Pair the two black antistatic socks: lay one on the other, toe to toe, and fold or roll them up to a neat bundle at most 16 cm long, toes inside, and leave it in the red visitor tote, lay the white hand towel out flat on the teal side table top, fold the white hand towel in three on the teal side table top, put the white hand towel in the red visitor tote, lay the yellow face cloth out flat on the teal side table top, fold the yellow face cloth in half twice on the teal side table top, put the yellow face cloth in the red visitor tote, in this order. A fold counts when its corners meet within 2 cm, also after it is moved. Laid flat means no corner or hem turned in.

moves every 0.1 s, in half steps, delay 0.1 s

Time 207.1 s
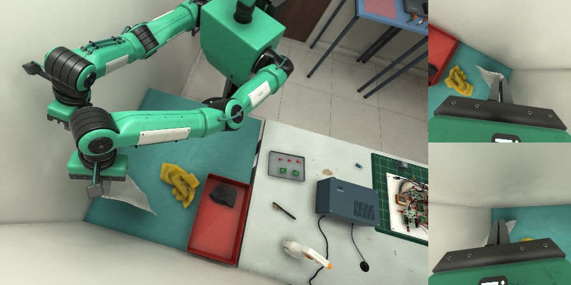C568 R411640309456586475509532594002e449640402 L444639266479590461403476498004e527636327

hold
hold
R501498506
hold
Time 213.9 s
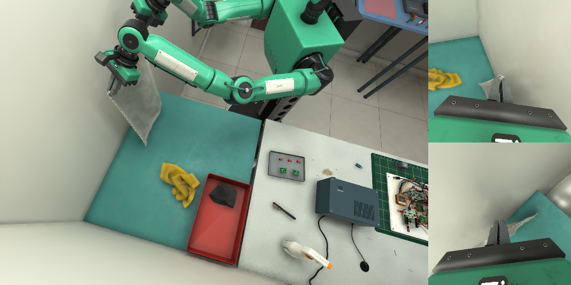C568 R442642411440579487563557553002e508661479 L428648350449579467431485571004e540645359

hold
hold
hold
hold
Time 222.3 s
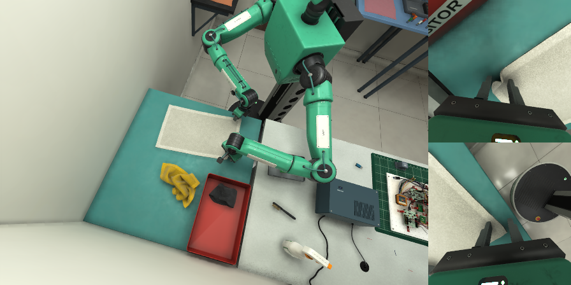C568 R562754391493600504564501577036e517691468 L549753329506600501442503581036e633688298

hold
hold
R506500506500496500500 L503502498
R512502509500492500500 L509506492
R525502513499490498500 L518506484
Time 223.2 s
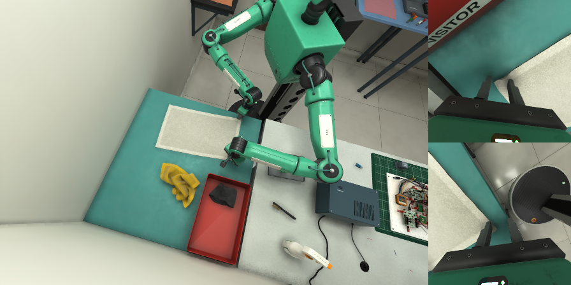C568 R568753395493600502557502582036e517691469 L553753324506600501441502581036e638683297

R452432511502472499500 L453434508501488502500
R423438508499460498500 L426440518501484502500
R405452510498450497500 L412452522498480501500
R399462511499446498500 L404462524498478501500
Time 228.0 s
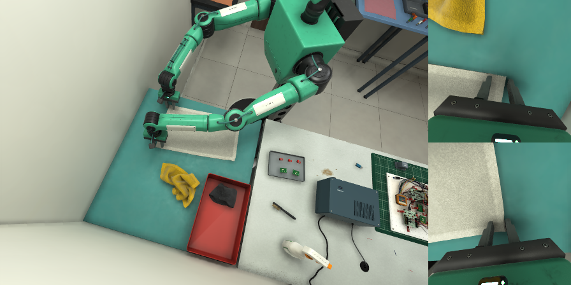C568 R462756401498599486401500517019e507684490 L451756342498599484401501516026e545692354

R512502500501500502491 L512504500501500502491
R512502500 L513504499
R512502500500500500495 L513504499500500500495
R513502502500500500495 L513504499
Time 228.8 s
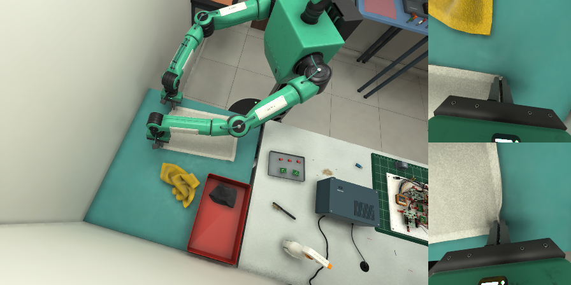C568 R466756401497599487401499517003e506684491 L454756342497599484401500516004e549695348

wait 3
R508490502501500502500 L512492500499500503500
R516474499500500504500 L520476497500500504500
R533450496502500511500 L534452493502502511500
R549430495502500515500 L549432495503502517500
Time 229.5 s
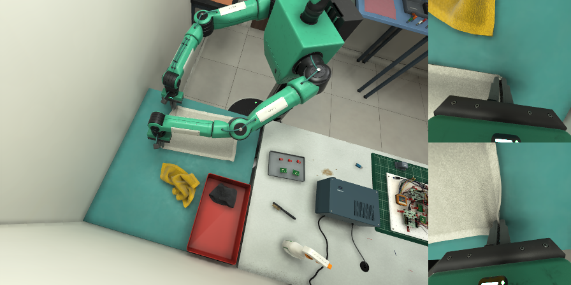C568 R468753400495599487401497517003e505681494 L457753341495599484401498516004e555697340

R566428492504502521500e490452511 L564428493504502521500
R574438490504502526500e494450501 L575436491505502523500
R581454487505502527500e499458487 L582450489505502527500
R587468488505502527500e503468475 L590466489506502529500
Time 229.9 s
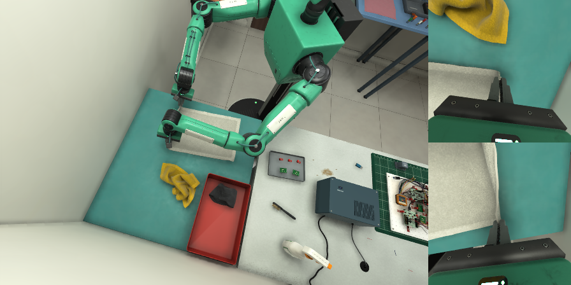C568 R482739398478597490404480518003e503670495 L470739339478597487403481517004e575700321

R590486486505502530500e507478462 L592484490505502530500e624524435
R589502487505502530500e513490452 L591500488505504530500
R587520488505502530500e517502440 L588520490505504530500
R582532489505502527500e523510431 L584530490505502530500
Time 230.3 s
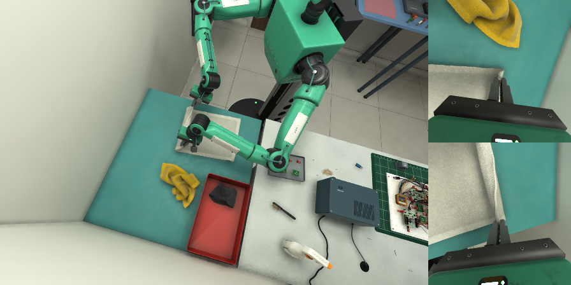C568 R501737395457590494411458518003e506667485 L490737336457590491411459518004e604703308

R572538491506502525500 L576538493504502526500
R563534491504502521500 L564530493504504521500
R553536495502502518500 L553532498503504517500
R540528496502500515500 L540524496502502515500
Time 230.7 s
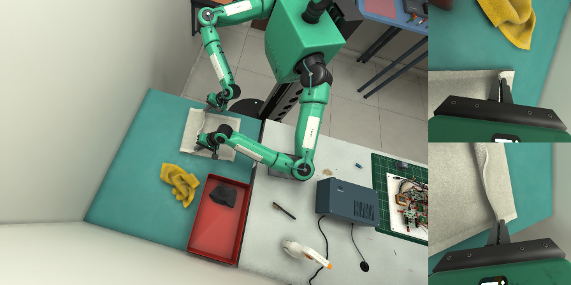C568 R516745392441581497420443518003e511671473 L505745334442581494420443518004e626700302

R529518498502500511500 L529518498502500511500
R521512499 L521510499500500507500
R510506501499500503500 L511502503
L502500503
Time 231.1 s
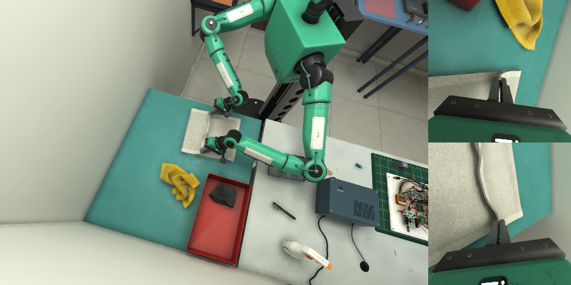C568 R521749391436577498424437517003e514674469 L511749333436577495424438518004e632698301

hold
L501498502
R501496502500500500525 L501496502500500500524
R501492502 L501492502
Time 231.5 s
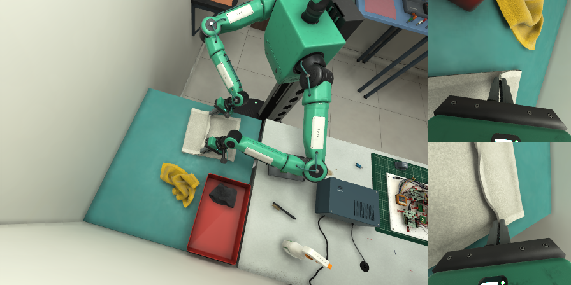C568 R521749391436577498424437517003e514674468 L510749333436577495424438518004e632698301

R499490503 L501488502
R499488503 L501488502
R502488503 L501488502
R504492502
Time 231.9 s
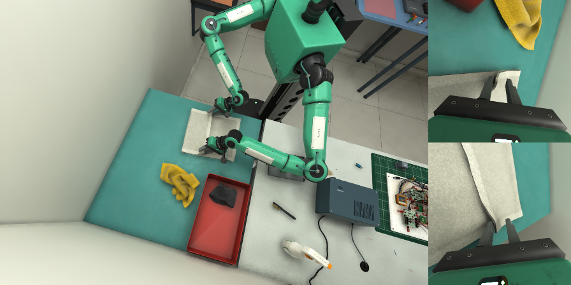C568 R521748391436577498424437517028e513673469 L510747333436577495424438518028e632697301

hold
hold
R501498502
L504496502
R510494501 L510492501
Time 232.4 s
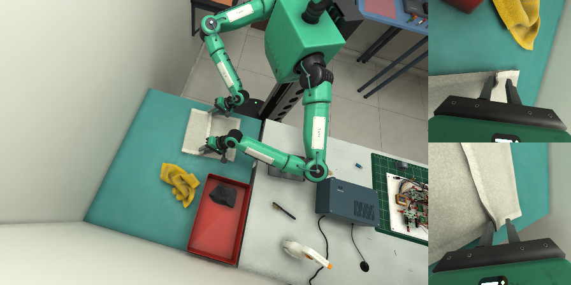C568 R521747391436577498424437517028e513672469 L511747333436577495424438518028e632697301

R521486499501500497503 L519486500500500500503
R530474495499500491500e501490494 L529476498500500493500
R537466496497500480504e496490505 L538468497498500482507
R547462496496498467500e490498518 L549464495496498467500
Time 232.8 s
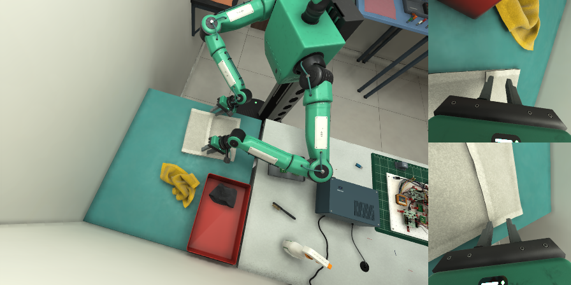C568 R526744390440580498421441517035e514671468 L515743332439579495421441517028e634694300

R563464499497498457500e489504521 L563464496496498455500
R589476496500496451500 L591474495499496449500
R615488492502494447500 L617488491499496446500
R624508491504496450500 L626508490493496450500
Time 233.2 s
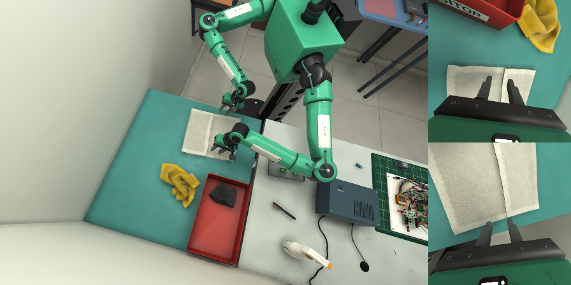C568 R542737389469595496406470516035e512672471 L531737331468594492406469517035e634687298

R612522494503498456500 L615522492486496459500
R583528498502500466500 L586526494484498470500
R551522499502500480500 L553522498486500481500
R524512501501500490500 L526514500491500489500
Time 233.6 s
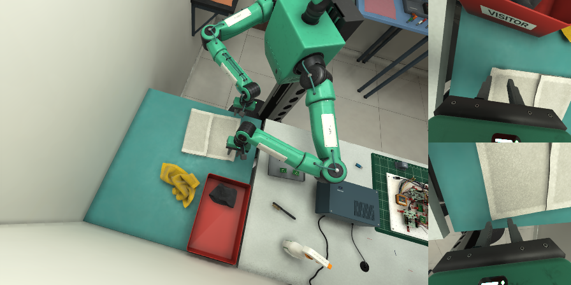C568 R564742387498600498401499514035e516686468 L553742329494598482401497517035e639682297

hold
R501500502
hold
R501500502 L501500502
R501510502 L500508500
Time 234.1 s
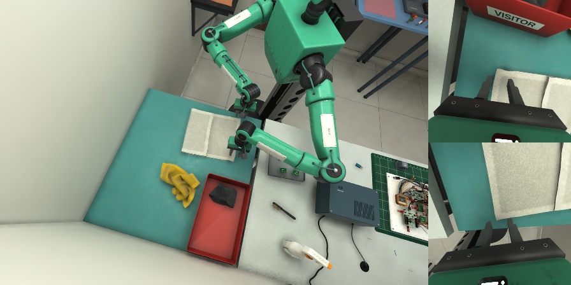C568 R565743387500600498401500514035e516687468 L554743328496598481401500517035e639682297

R500522500498502501500 L501520497
R502538499498504501500e507514496 L499536494
R502550499 L497546492
R502548499500502500500 L497544495500502500500
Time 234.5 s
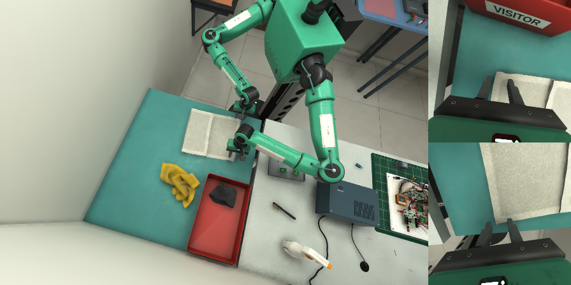C568 R565749387500600498401500516035e517689468 L554749327496598481401500517035e639684297

R500536500 L498536497
R501522502 L500522500
R501512502 L503510501
hold
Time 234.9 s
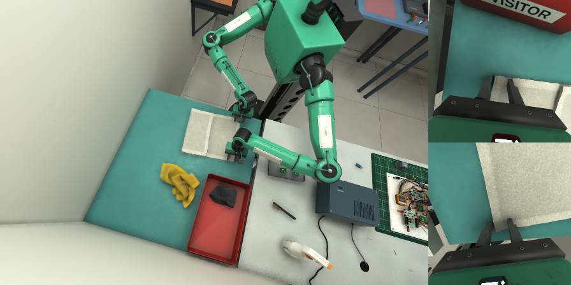C568 R565756386499600498401500517035e518693468 L553756326496598481402499517035e639687298

hold
R497504502500502500492 L498504501501500497491
R495504503500502500483 L495504503501500497483
R490504504 L492504503499500498500
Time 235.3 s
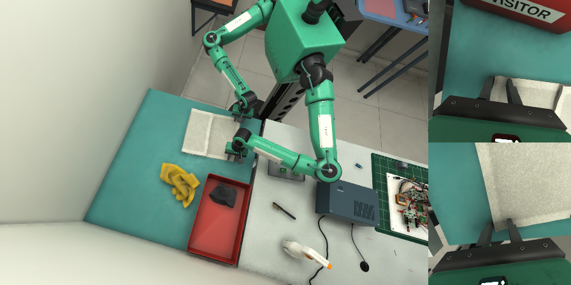C568 R564756386499600498402499517018e518693468 L552756326496598481402500517018e638687298

R493504504499500498491 L492504503499500498491
R489504505500500500500 L492504503
R490504504502500499495 L492504503500500500495
R489504505 L490504504
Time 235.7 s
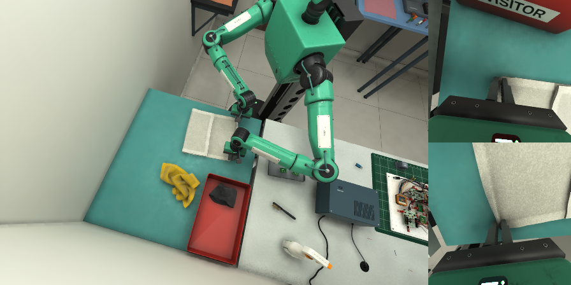C568 R562756387499600498401499517004e518693469 L550756326496598481402500517005e636689298

R490504504500500500500 L492504503
R493504504 L495504503
hold
hold
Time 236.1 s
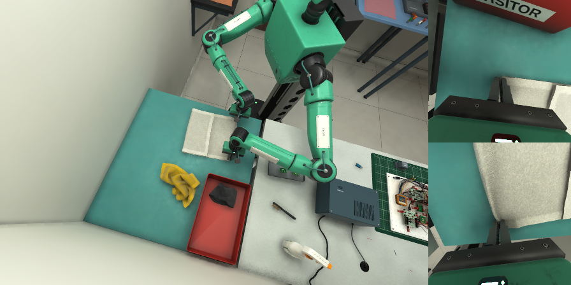C568 R561756387499600498401500517004e517693470 L549756327496598481402500517005e635690298

hold
R493490504499500498500 L495490503501500497500
R484472505500500496500 L486474504499498494500e477506500
R469448507498500489500 L469450507498498489500e451514505
R455428511498500485500 L457430510496498486500e426522510
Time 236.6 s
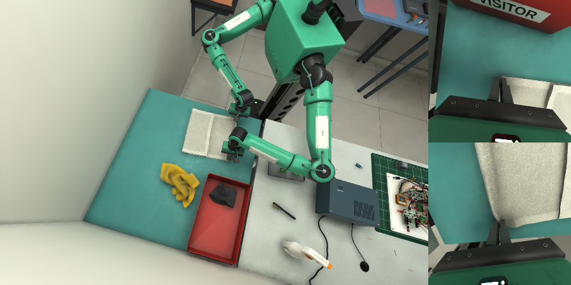C568 R559754387501600498401501517004e516692471 L548754327498598481401502517004e633691299

R440426514497498480500 L442430513496498479500e400528517
R427434515495498477500 L430440516497498476500e377510522
R415448515495500473500 L420454515495498473500e365486525
R411462516495500470500 L415464515492496472500e362468532
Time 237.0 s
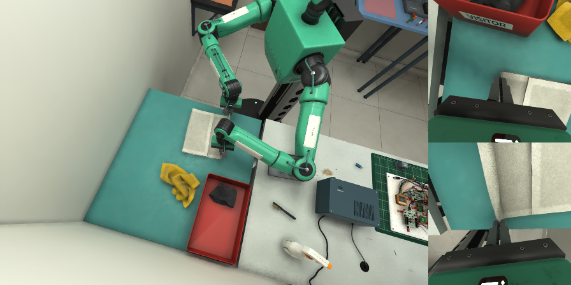C568 R544738390517598495403518516004e509687484 L533739329515597478403518516004e606693303

R409480517494500468500 L412480517494496471500e363458541
R409496517494500471500 L412496517494498471500e366448550
R409516517495500473500 L415516515495498473500e374458562
R413530516495500473500 L417528514493498474500e382474576
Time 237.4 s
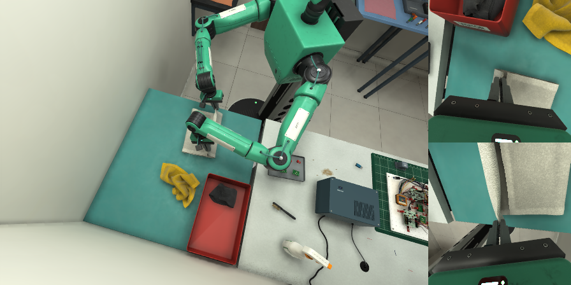C568 R527735392536593492408537515004e508689490 L516736332534591475408538513004e584686310

R422538515496500474500 L425534512494498475500e390486585
R429534514495500477500 L432532512495498477500e400494593
R441526511496500482500 L444526512497498483500e417500590
R453520508496500486500 L457520510496498486500e431504586
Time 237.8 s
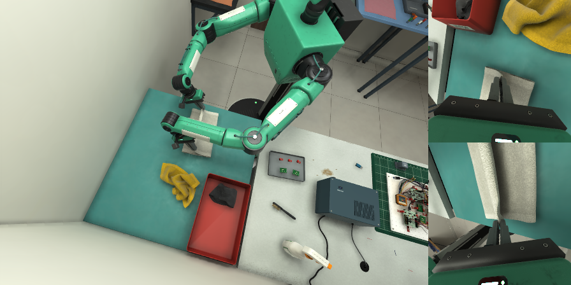C568 R507743395556582488419557513004e510695489 L497743335553580472419557508004e557681332

R469514507498500489500 L471514506496500490500e449506569
R483508506499500494500 L483508506499500494500e466506552
R493502504
hold
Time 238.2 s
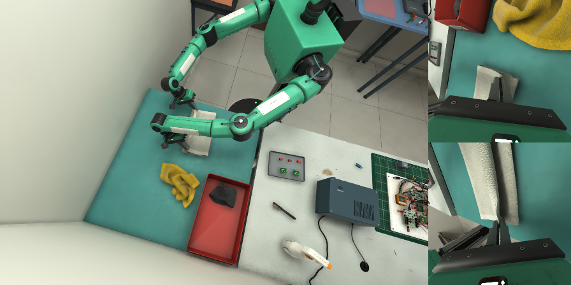C568 R500746396561578487423562512004e511695486 L491746336558576471422562507004e550681340

hold
hold
hold
L501498502
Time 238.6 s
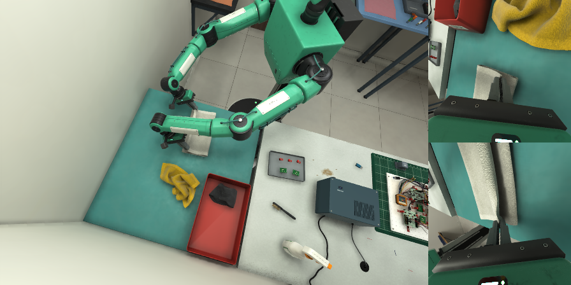C568 R500746396561578487423562512004e511695486 L491746336558576472422562507004e550681341

R501494502500500500524 L501496502500500500524
R501490502 L502490503
R502488503 L504486502
R502486503 L504486502
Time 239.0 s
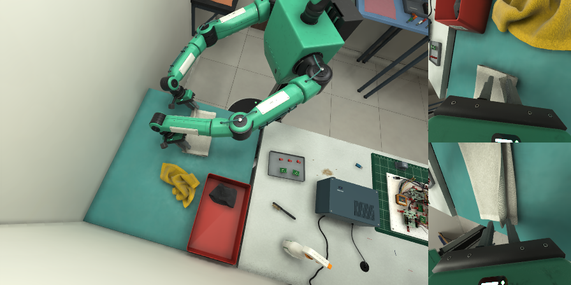C568 R500745396561578487423562512028e511695486 L491745336558576472422562507028e550681341

R502488503 L502490503e490492511
L502494503
hold
hold
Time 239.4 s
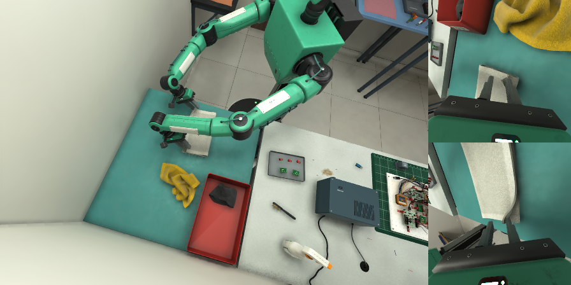C568 R500743396561578487423562512028e511694486 L491744336559576472422562507028e550679340

R492494503 L493492504
R483488506500500500503 L484484505498502501503e475490532
R474476507503500508500 L474474507501502509500e480472524
R471468506504500518515 L469466507503502520512e492460503
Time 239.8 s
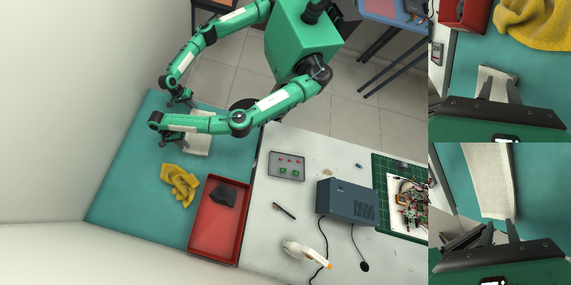C568 R496741397560579488422561513028e510692485 L487741337557577471421561508031e547676343

R483470503507498534500 L482468509509502534500e524462455
R498482501509498544521 L501480509518502543506e556478416
R512500497509498549500 L517500508524498546500
R522516493510498546500 L524516511527496544500
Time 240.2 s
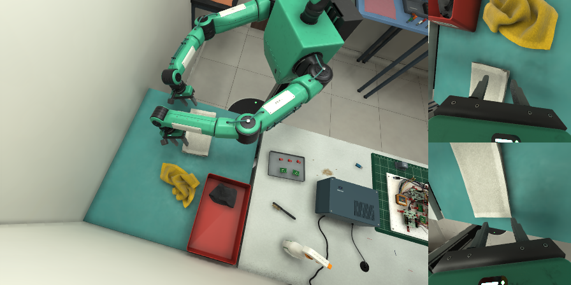C568 R495738397534594494407534515050e507685489 L486738338532593481407535514049e559670327

R518518496507498534500e498484497 L522516512523496533500
R513514499504498521500 L515510509515496521500
R506506501502500511500 L507506507509498511500
L505502504
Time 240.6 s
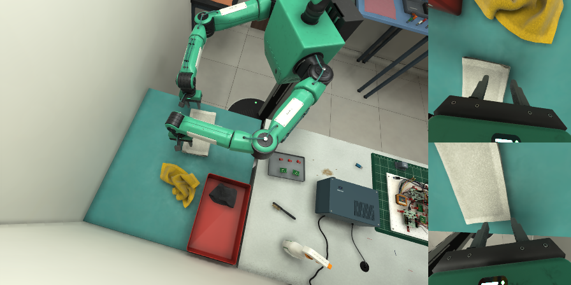C568 R498741396516599498402516515050e507683489 L489741340515599493402516515049e570672317

hold
hold
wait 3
R502498503
hold
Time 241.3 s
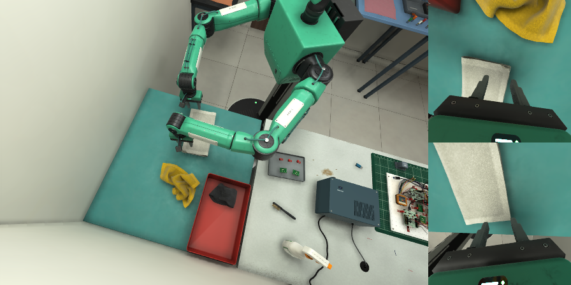C568 R498741396516599498402516515050e507683489 L489741340515599494402516515049e570672317

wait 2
R501510502 L499508503
R498524501 L499522503
R497542499499500503500 L499542503
R496554498499498503500 L498554501
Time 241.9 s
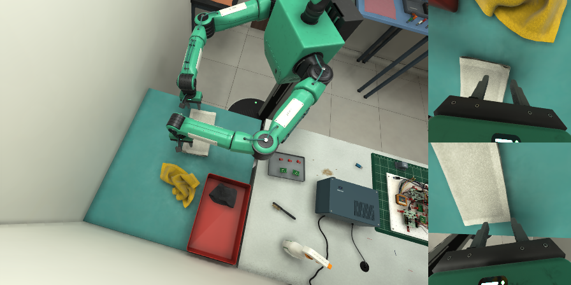C568 R497744395516599498402516515050e507684488 L489743340515599494402516515049e570673317

R497552499 L498550501
R498538501 L500538500
R501524502 L502522503
R501512502 L502510503
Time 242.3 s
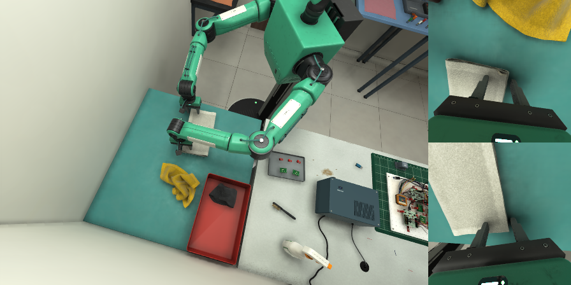C568 R496755395515599498402515514050e509690487 L488755339515599494402516515049e568678319

L502504503
hold
hold
R506502501500500500487 L506502501500498500488
R510502501500500500475 L510502501500498500475
